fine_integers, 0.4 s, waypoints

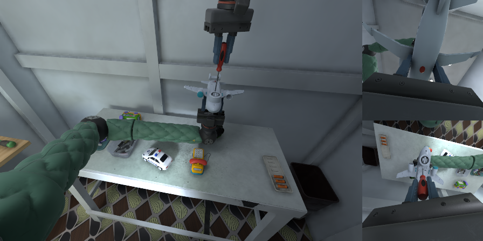R 621 -30 546, 3 0 -100, -39 92 -1, 22. L 650 -28 397, 0 0 100, 0 100 0, 51. Base. Head 9 39. Camera 148 14 684, 76 13 -64, 16 -99 0
62113,-3020,54628,-6229,30470,-32,2160,64999,-2766,39715,-25,-6,11,5127,0,0,0,1645,6808

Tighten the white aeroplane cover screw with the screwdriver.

62442,-3238,54623,-19524,24276,-253,0,65013,-2795,39748,-24,-12,10,4135,5,-8,0,1649,6802
